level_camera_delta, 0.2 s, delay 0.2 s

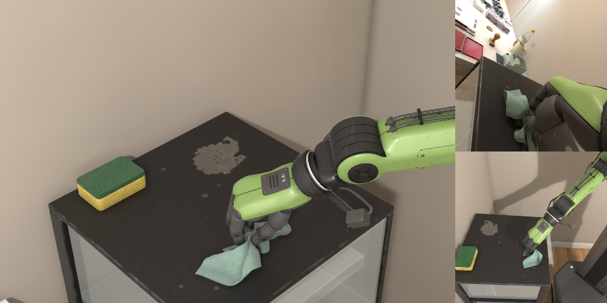R 15 735 810, -19 94 27, -98 -16 -10, 0, tips 19 41 123, 21 57 126, 3 48 126, -12 47 122. Camera 768, -1 58 81, 100 2 0

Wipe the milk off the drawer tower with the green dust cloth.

R470454558492518509500t498509497i499492497m501495497r500501500
